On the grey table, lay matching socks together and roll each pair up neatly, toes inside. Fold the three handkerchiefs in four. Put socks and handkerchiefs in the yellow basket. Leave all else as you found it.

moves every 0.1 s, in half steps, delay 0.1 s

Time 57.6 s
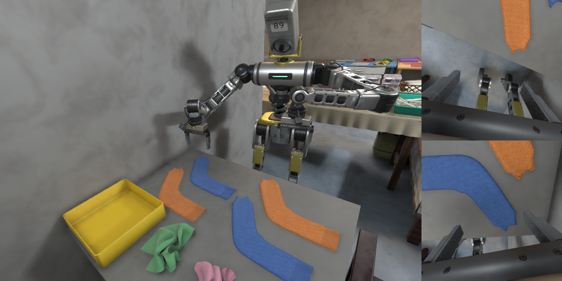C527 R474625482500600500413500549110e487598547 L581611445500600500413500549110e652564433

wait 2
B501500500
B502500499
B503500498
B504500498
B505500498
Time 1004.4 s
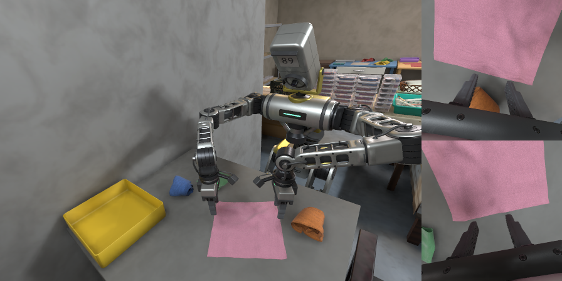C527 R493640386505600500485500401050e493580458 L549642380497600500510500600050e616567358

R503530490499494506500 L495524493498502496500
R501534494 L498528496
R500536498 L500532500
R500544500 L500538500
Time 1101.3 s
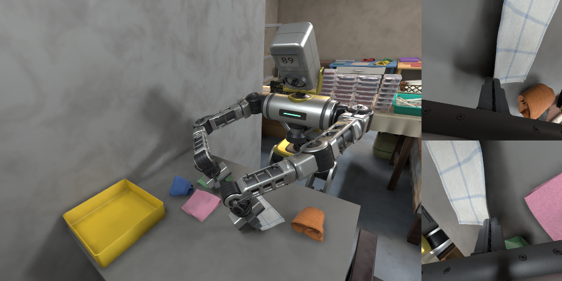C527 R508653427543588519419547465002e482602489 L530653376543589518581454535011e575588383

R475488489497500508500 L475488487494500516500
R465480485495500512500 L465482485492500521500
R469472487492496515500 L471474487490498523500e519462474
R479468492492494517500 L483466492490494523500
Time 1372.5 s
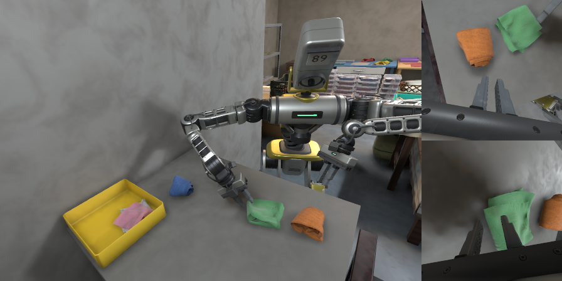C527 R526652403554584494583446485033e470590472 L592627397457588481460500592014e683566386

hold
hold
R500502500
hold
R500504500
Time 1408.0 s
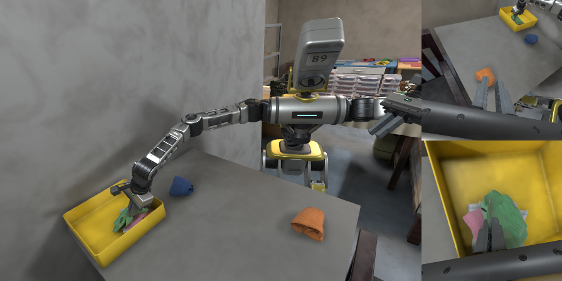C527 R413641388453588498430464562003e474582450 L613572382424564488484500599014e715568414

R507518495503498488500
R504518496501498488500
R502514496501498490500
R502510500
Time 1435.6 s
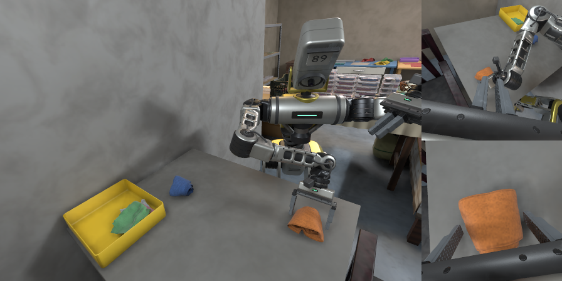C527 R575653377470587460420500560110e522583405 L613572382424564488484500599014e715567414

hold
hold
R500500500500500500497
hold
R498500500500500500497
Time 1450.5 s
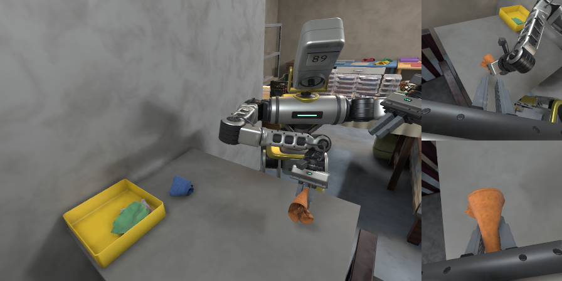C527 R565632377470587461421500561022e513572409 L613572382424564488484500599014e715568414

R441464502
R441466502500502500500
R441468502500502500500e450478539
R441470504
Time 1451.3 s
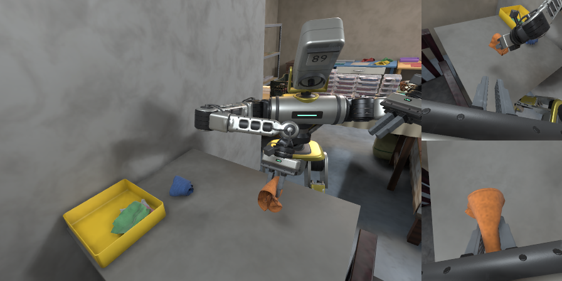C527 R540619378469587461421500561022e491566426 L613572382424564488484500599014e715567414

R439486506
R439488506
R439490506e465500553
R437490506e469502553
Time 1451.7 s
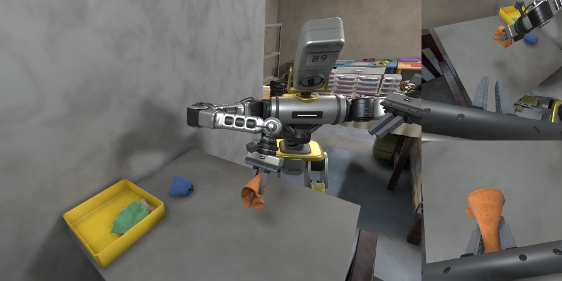C527 R527616379469587461421499562022e483566436 L613572382424564488484500599014e715567414

R437490508e470502555
R435492508
R435492508
R435492508
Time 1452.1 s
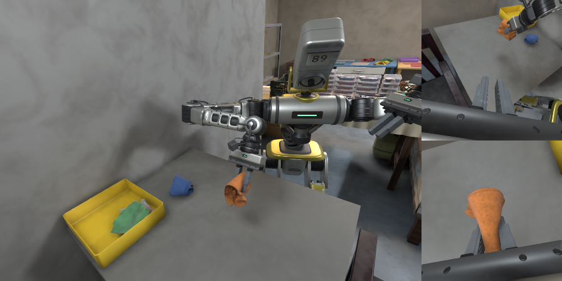C527 R513614381469587461421499562022e476567448 L613572382424564488484500599014e715568414

R435492508
R435492508
R435492508
R435492510
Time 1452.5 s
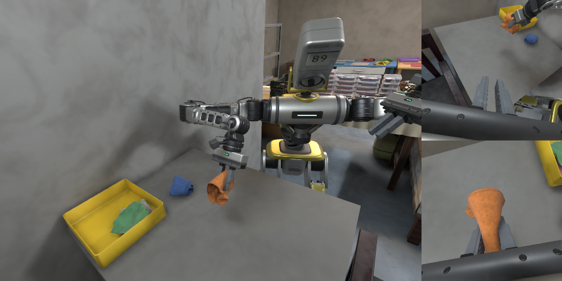C527 R500613382469587461421499562022e472570459 L613572382424564488484500599014e715567414

R435494510
R435494510
R439494510
R461496506
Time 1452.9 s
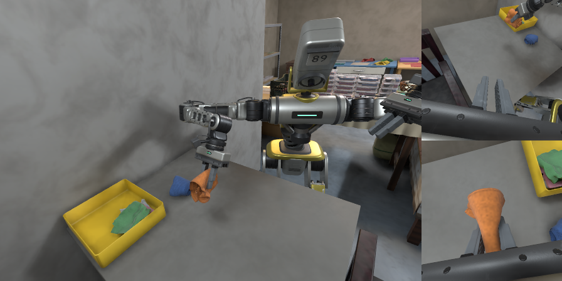C527 R485611385469587461421499562022e470573469 L613572382424564488484500599014e715567414

hold
hold
hold
hold
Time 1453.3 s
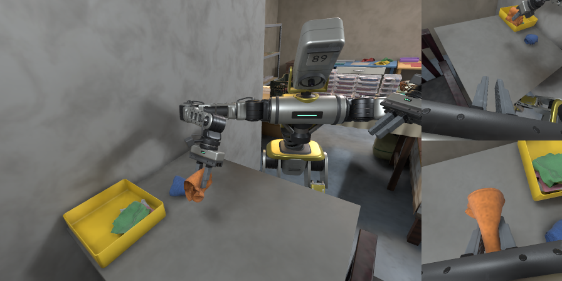C527 R481611385469586461421499562022e470574472 L613572382424564488484500599014e715567414

hold
R500500500
hold
R496500502
R471498505
R447496509
R435496512
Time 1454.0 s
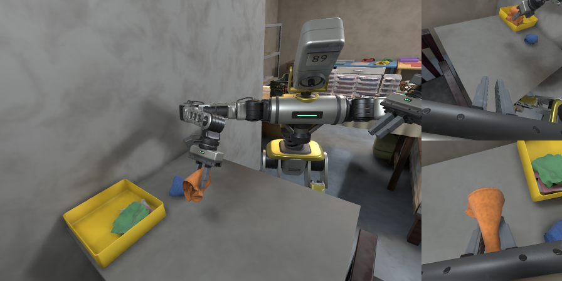C527 R479611386468586461421499562022e469574473 L613572382424564488484500599014e715567414

R435496512
R434496514
R434498514
R434498516
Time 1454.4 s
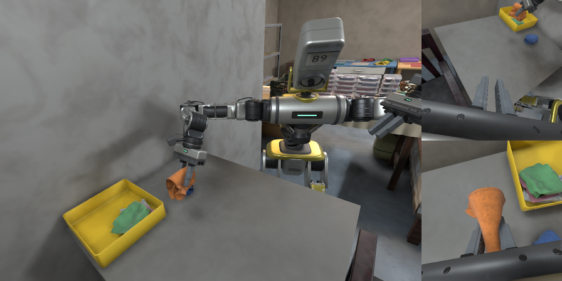C527 R465610388469587461421499562022e469576479 L613572382424564488484500599014e715567414

R436498514
R436498514
R436500516
R438500518500502500500
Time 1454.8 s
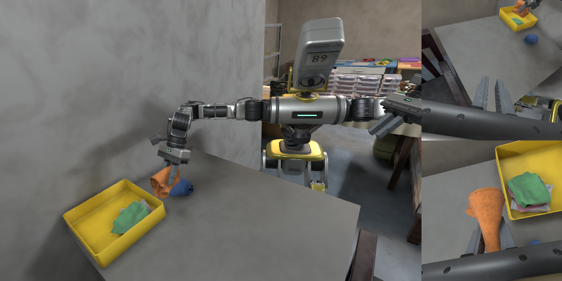C527 R451610391469587461421499562022e469577483 L613572382424564488484500599014e715567414

R438500518500502502500
R438500516
R436502518500502502500
R436502520502502502500
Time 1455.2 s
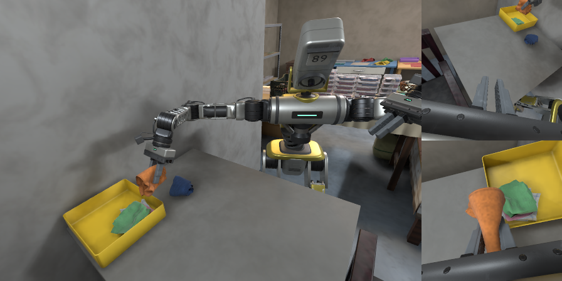C527 R437610395468586461422499562022e470578485 L613572382424564488484500599014e715567414

R438500520
R440502518500502502500
R438504520500502504500
R438502520
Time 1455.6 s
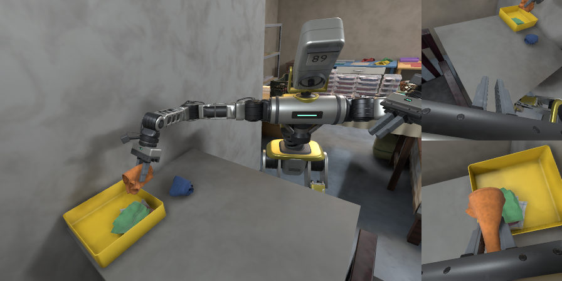C527 R424610399467586462423498563022e470578485 L613572382424564488484500599014e715567414

R438502520502502502500
R438504522502502502500
R438504522e499490486 Le498500500
R439504524500502502500e500488482
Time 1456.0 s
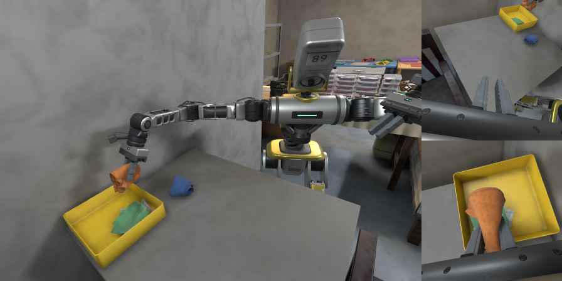C527 R412611403465586463423496564022e469578482 L613572382424564488484500599014e715567414

R442502520500502504500
R456506518
R473502511
R487500507
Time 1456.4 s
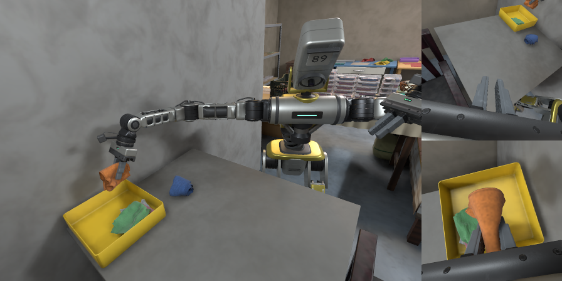C527 R398612408463586463424495564022e469576478 L613572382424564488484500599014e715568414

hold
hold
hold
hold
hold
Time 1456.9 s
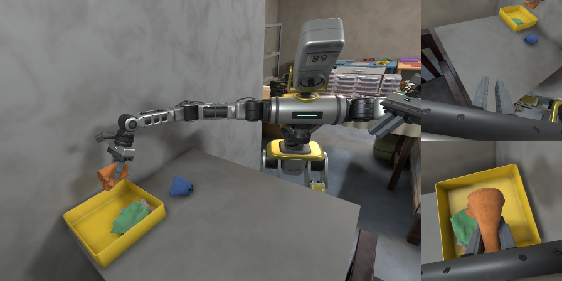C527 R397612409463585463424495565022e469576477 L613572382424564488484500599014e715568414

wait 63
R496506502
R491514505500502500500
R485526511500504502500
R481536514
R478544516500504502500
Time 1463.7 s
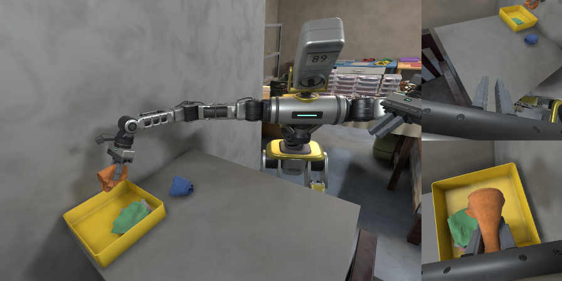C527 R395615410462585464425494565022e469576477 L613572382424564488484500599014e715568414

R479544512500504502500
R481542510500504504500
R483542508
R485544509498504502500
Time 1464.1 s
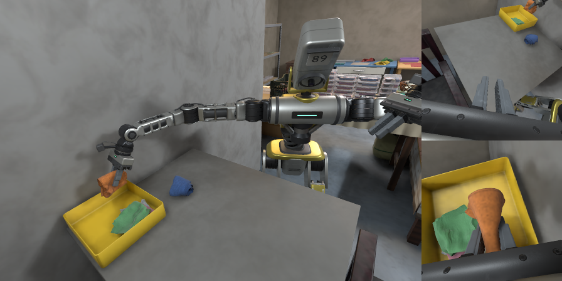C527 R391624412460584465426493567022e469578477 L613572382424564488484500599014e715568414

R485546505498504502500
R488546503498504502500
R490546501498504504500
R490546499498504504500
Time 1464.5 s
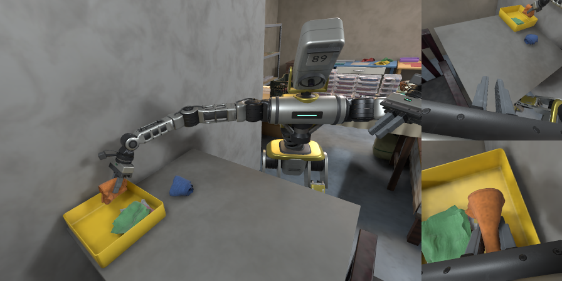C527 R388634414458583465428493569022e469581475 L613572382424564488484500599014e715568414

R490546497498504502500
R492536497498502502500
R496522498
hold
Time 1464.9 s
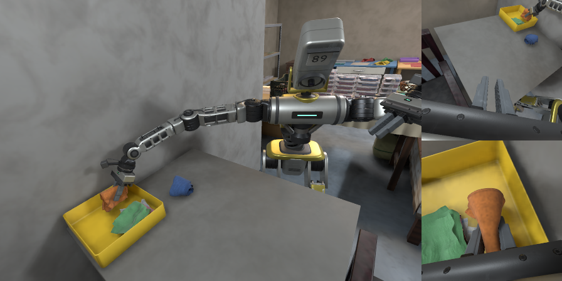C527 R385644413455582464430493571022e469584471 L613572382424564488484500599014e715568414

hold
R500500500
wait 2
R500502500
R498504500
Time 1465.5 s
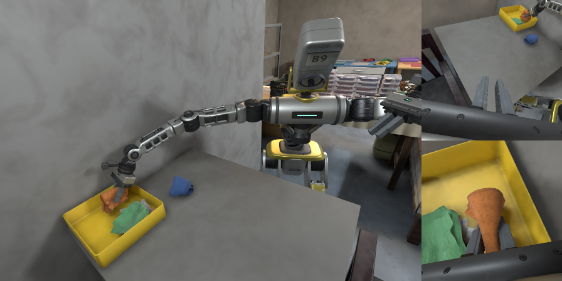C527 R385645413455582464430493571022e470584471 L613572382424564488484500599014e715568414

R498508502
R498510502
R498510500
R498510500
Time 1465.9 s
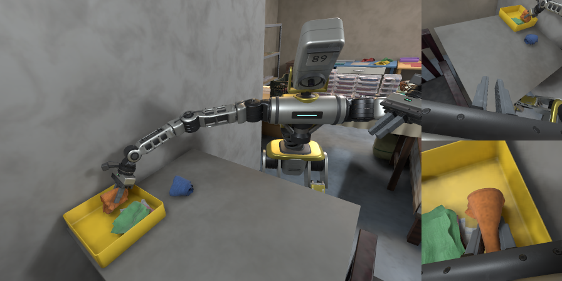C527 R385646413455582464430493571022e470585470 L613572382424564488484500599014e715568414

R498512500500502500500
R496512500
R496512500
R498510502
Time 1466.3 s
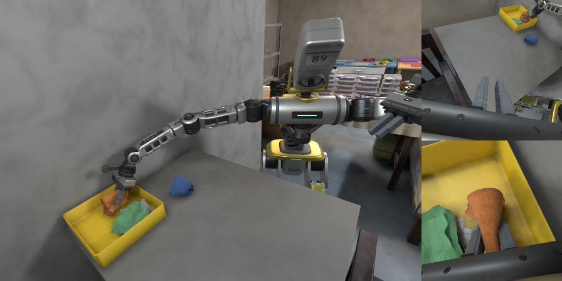C527 R385648413455582464430493571022e470587468 L613572382424564488484500599014e715568414

R498506502
hold
R500502500
hold
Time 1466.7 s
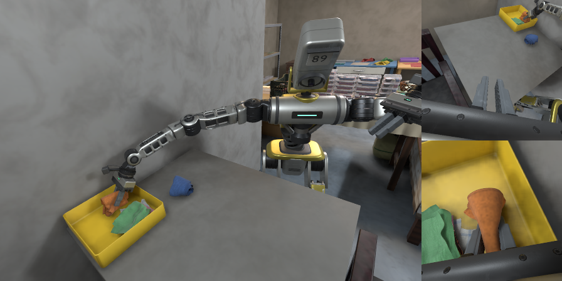C527 R384650413455582464431493572022e470588467 L613572382424564488484500599014e715568414

hold
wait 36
R500500500500500500530
hold
hold
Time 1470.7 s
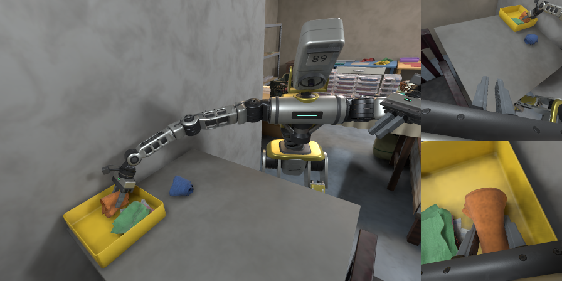C527 R384650413455582464430493572051e470588467 L613572382424564488484500599014e715568414

hold
hold
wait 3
R500500500500500500536
hold
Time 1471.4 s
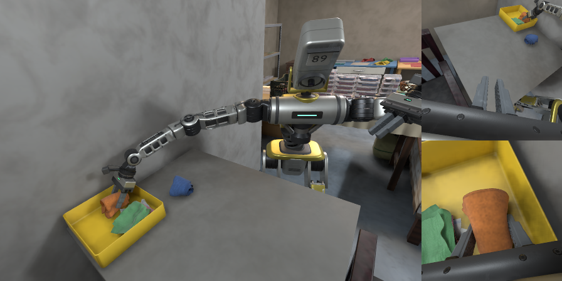C527 R384650413455582464431493572054e470588467 L613572382424564488484500599014e715568414

hold
R498498502
R498498502500498502500
hold
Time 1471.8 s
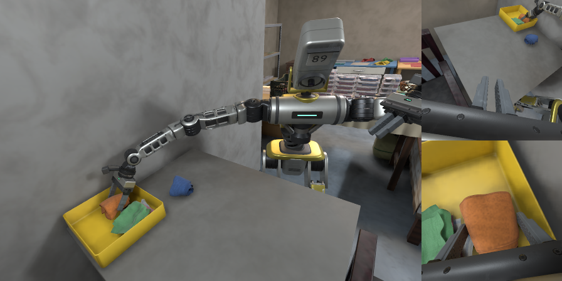C527 R384650414455582464430493572088e470588467 L613572382424564488484500599014e715568414

hold
R500498500502500500500
hold
R500500500
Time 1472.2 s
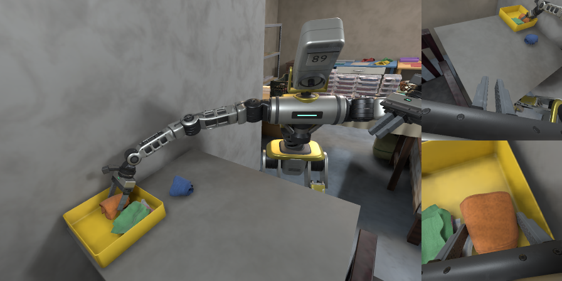C527 R384650414454582465430492571088e470587467 L613572382424564488484500599014e715568414

hold
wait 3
R502496502
R504490504
R507482509502500498500
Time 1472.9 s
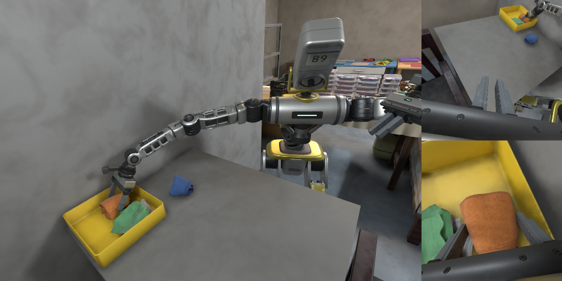C527 R384650414454582465430491571088e470587468 L613572382424564488484500599014e715568414

R509474509502500496500
R511472513502500496500
R513472513504500496500
R513474515507500495500
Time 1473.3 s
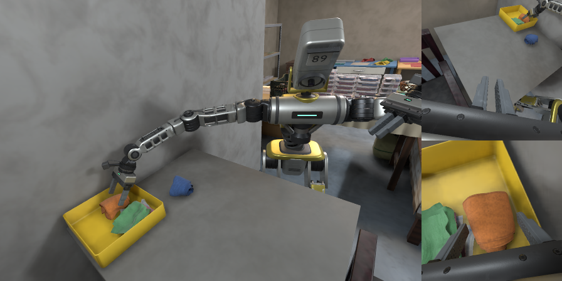C527 R386645416456583466430492571088e469584473 L613572382424564488484500599014e715568414

R515474514509500495500
R515474516509500493500
R514474517509500493500
R516476518509500493500
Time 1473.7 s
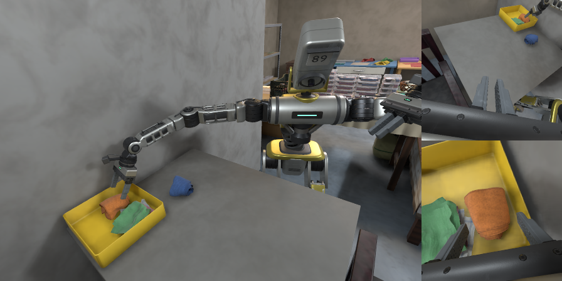C527 R389639419459586471430490570088e469582477 L613572382424564488484500599014e715568414

R516480518507500495500
R511484513504500496500
R507490507504500496500
hold
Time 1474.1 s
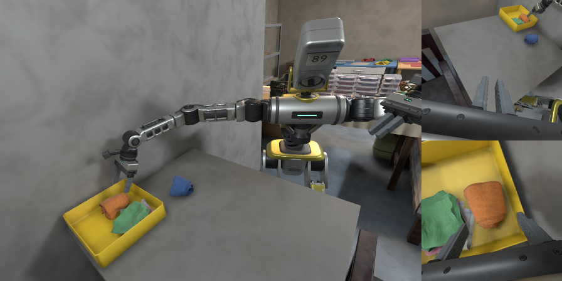C527 R392634423463589475429490570088e469580480 L613572382424564488484500599014e715568414

R502500502
hold
hold
R502502500504500500493
